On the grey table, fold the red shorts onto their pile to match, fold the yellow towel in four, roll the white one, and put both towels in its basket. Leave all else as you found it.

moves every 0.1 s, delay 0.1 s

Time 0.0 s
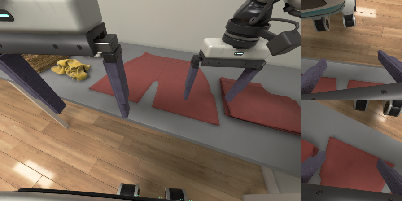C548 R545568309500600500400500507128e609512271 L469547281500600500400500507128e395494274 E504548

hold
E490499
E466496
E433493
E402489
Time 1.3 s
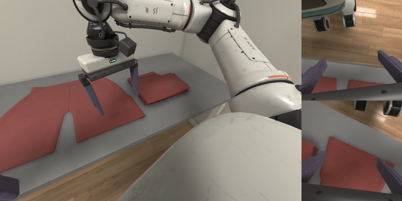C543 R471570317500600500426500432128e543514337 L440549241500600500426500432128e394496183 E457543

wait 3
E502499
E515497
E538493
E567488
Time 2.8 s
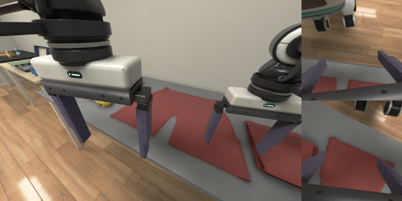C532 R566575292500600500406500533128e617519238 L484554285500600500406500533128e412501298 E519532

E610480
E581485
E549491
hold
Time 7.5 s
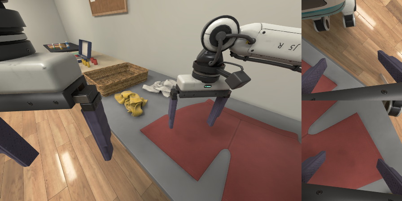C535 R528574315500600500401500487128e598517291 L459553272500600500401500487128e388499250 E492535

E455507
hold
hold
hold
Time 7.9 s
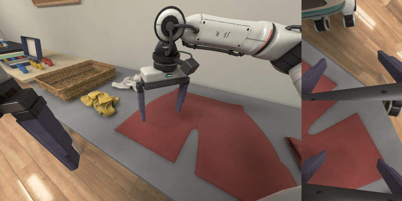C537 R508573319500600500406500466128e582517311 L450552262500600500406500466128e385498227 E480537

hold
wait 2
R503500507500502500497 L502502507500502500497
R507500516501504500500 L505504515500504500491
R512502524502506499491 L508506523500506500500
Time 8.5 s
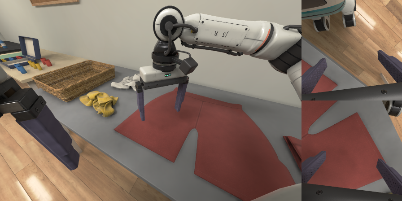C537 R509573321500600500406500467128e582517311 L450552264500600500406500467128e386498228 E480537

R515502530502508499482 L510508528500508500482
R517503536502510499500 L511511533500509500500
R519504541503511499492 L512513537500511500491e516504527
R520505542504511499500 L512515537501512500500
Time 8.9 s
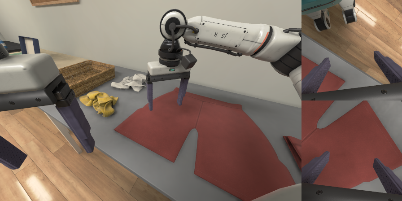C537 R515574334501600502402502479110e585519311 L455556276500600499402500478110e391500238 E480537

R520506541504511499491 L512517536501512500491
R520507542504512499500 L511518536501512500500
R520508542504512499491 L511520535501512500492
R519509541504512499500e496501502 L511521533501512500500
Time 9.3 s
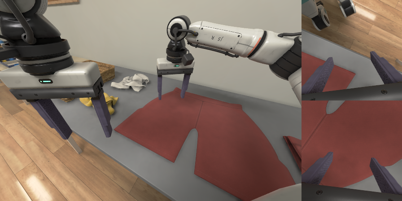C537 R524576352504600507400504496093e586521311 L460563292500600499400500497092e398504250 E480537

R519509541505513499491 L510521532501512500490
R520509542505513499500 L510522531501513500500
R519511541505513499491 L509524529501513500491
R519514540505513499500 L508526528501513500500e515514515
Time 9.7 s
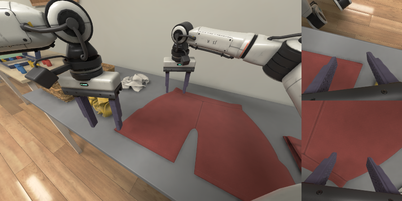C537 R533580371507599511401505516075e583523313 L465573306500600499401500516074e406511261 E480537

R518515540505513500492 L508527527501513499493e515514514
R517517537506512501500 L508527524501512499500
R515517533506511500495 L507526521501512500495
R512515528505510500500 L505524516501510500500
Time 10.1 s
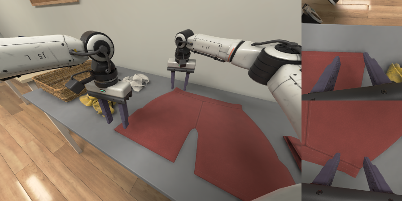C537 R541587388510598516407503536058e577526315 L468585318500600499406501535058e413518267 E480537

R510513524504508500497 L504521513501508500497
R507510518503506500500 L503516510501506500500
R505507512503504500500 L503511507501505500500
R502504507502502500500 L501505504
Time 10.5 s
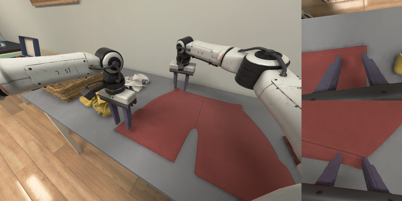C537 R546593398512597519412501548050e570530317 L470594324500600499412500547050e417524271 E480537

L500501501
hold
hold
R501500500 L500500500
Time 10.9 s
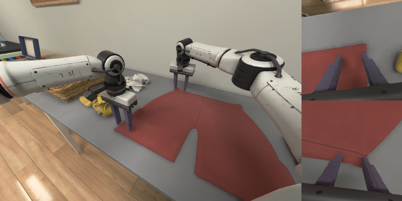C537 R547594400512597521413500549050e569531318 L470595325500600500413500549050e418525272 E480537

R500502501 L500502500
R500504501 L499504500
R499506501 L499505500
R500506502 L500505500
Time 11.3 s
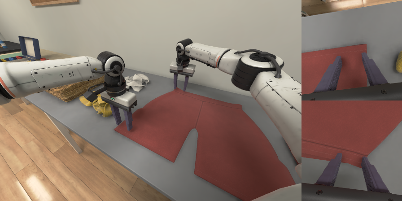C537 R547595400512597521413500549050e569532318 L470596325500600500413500549050e418525272 E480537

R500505502 L500506500
R500505501 L499506500
R500506501 L499505501
R500506501 L500505501
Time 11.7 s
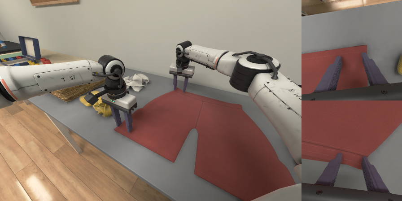C537 R547597401512597521413500549050e568533318 L470599325500600500413500549050e417526272 E480537

R500505501 L500505501
R500504501501500501500 L499504500
R500503501 L499503500
R501502501500500500500
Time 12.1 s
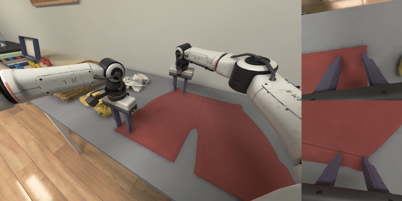C537 R547600402512597521413500549050e569534318 L470601325500600500413500549050e417527272 E480537

hold
hold
hold
hold
hold
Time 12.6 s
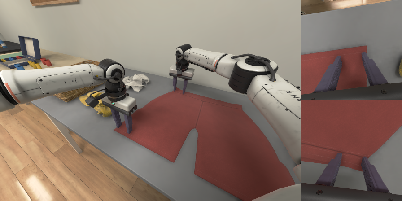C537 R547600402512597521413500549050e569534318 L470601325500600500413500549050e417528272 E480537

R500500499
hold
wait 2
L500501500
R501502501
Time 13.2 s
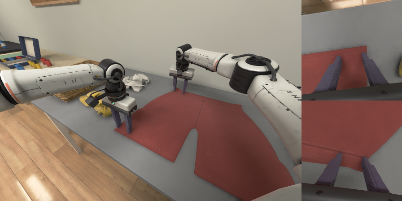C537 R547600402512597521413500549050e569534318 L470601325500600500413500549050e417528272 E480537

R501504501 L500502500
R500504501 L501502500
R500504501 L500502500
R501505501 L500502500
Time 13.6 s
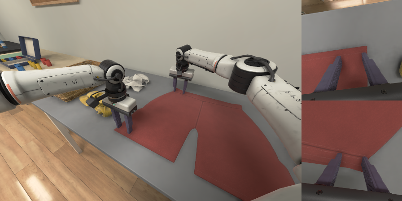C537 R547601402512597521413500549050e569535318 L470602325500600500413500549050e417528272 E480537

L500502500
L500502500
L500503500
hold
L500502500
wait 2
R501505501500500500493 L500503500500500500493
R501504500 L501503500
R502504500500500500490 L501503499499500500490
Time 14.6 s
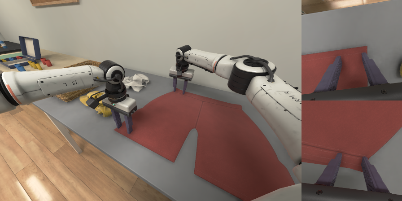C537 R547601402512597521413500549050e568535319 L470602326500600501413500549050e417528272 E480537

R503505500 L502503499
R503505499 L502503499500500500492
R503505500500500500492 L502503499
R503505499500500500490 L502503499500500500497
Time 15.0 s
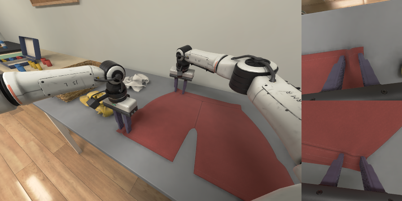C537 R548601402512597522413500549040e569535318 L471602325500600500413500549032e417528272 E480537

R503505499 L502504499
R504505499500500500492 L502504499499500500494
R504505499 L503503498
R504505500499500500497 L503504498499500500495
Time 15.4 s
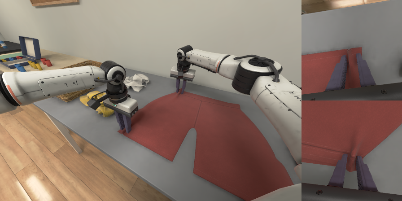C537 R549601401511597522413499549022e571535318 L471602325501600500413500549024e417528273 E480537

R505505499
R504505499500500499493 L502504499500500500495
R505506499 L503504498
R504506500500501500497 L503504498499500501495
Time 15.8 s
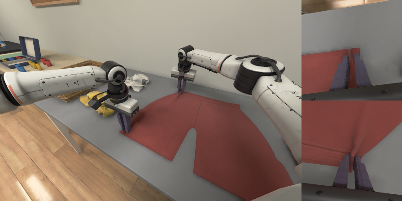C537 R549601401511597522413499549013e573535318 L472602324501600501413500549014e418528273 E480537

R505505499499501500500 L503504498
R505505499499500500496 L503504498500500500494
R505506499 L502504498500500499494
R505506499 L502504499
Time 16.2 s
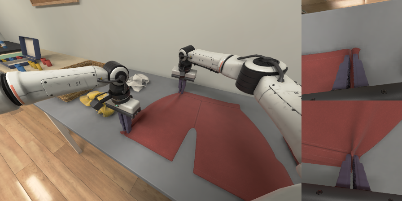C537 R550601400511597522413499549006e574535318 L473602324500600501413500549008e418528273 E480537

R505506499 L503505498
R505506499
R505506499 L502504498
hold
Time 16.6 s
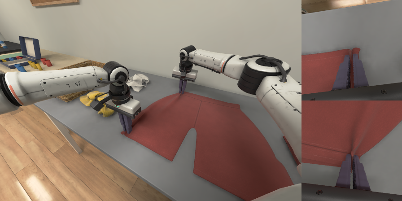C537 R551601400511597522413499549006e575535317 L474602323500600501413500549008e418528273 E480537

L502505499
R504506500
R504506500500501499490
hold
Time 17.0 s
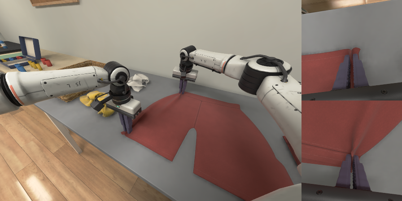C537 R551601400511597522413498549006e576535317 L474602323500600501413500549008e418528273 E480537

R504506500499500499500
hold
hold
hold
R504503500 L502499499
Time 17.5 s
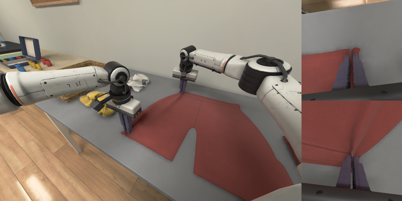C537 R551601400511597522413499549005e575534317 L474602323500600501413500549008e418528273 E480537

R505500500500500498500 L503492498499501500500
R506495499501500498500 L503484497
R505490498 L504477497499500501500
R505486498502501499500 L506472496
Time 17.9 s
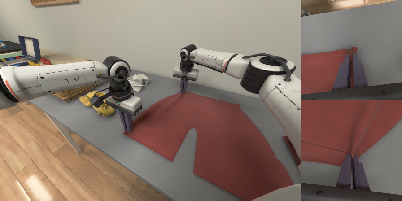C537 R553600399513597522413500549005e577534316 L475597322500600500413500549007e419526272 E480537

R506484498502501498500 L509470495
R508483497502500498500 L510469494
R509484496502500498500 L512470493
R509484495503500498500 L514471492
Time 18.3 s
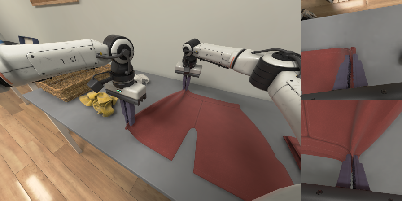C537 R555593398515596525413501549005e580530315 L479584320500600500413500549007e422520272 E480537

R509485495503500498500 L516472491
R511485495503500498500 L517474490
R511486494502500499500 L517475490
R512486494503500499500 L519475489
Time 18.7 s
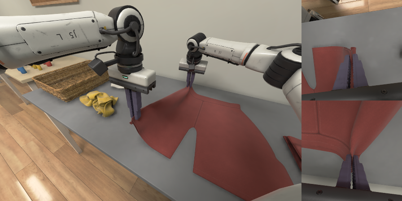C537 R560585395517594529413501549005e588527311 L488570315500600499413500549007e428512270 E480537

R513487493503500498500 L521476488
R514488492503500498500 L521478488e517485496
R515489492503500498500 L522480487
R515490492503500498500 L522482487
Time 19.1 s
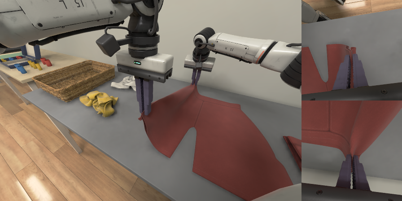C537 R566580392519592534413500549005e594525308 L496561310500600499413500549007e434508269 E480537

R514492493502500498500 L521485488
R512494494502500499500 L518488490
R511495494502501499500 L515490491
R509496496 L512492493
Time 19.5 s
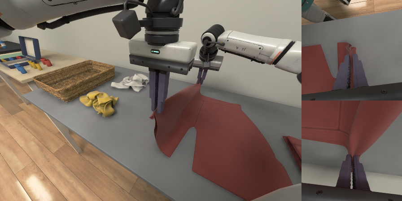C537 R571577389521591537413500549005e601525304 L505555305500600499413500549007e441504268 E480537

R506497497501500499500 L509495495
L504498497
R501500500
hold
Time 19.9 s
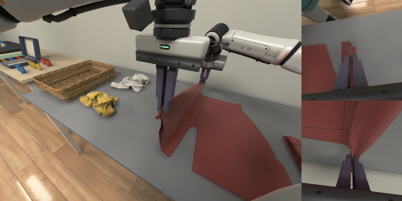C537 R573576387522590538413500550005e603525302 L508553304500600499413500549007e445502267 E480537

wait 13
R500500501
R499500501 L499499500 B499500498
R498500501 B499500496
R497500501500499500500 L498500500 B500500494
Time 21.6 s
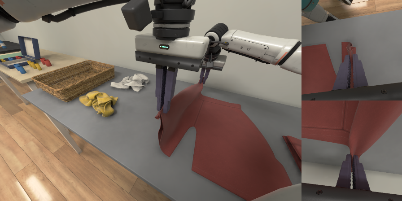C537 R573576388522590538413500550005e603525303 L508553304500600499413500549007e444502267 E480537

R495500503 L497500500500499500500 B500500492
R492500504500499499500 L495500500 B500500490
R490500504501498499500 L494500499500498500500 B500500488
R488500504501498500500 L493500500 B500500486
